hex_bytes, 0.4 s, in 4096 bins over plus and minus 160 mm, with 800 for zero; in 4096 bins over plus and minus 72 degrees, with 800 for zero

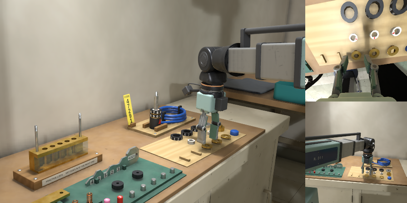R 176 371 981, 0 100 0, 72 0 69, 45. Base. Camera 412, 1 27 96, 100 -4 0

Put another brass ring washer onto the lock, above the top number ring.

7FE80088B800800800882800800800
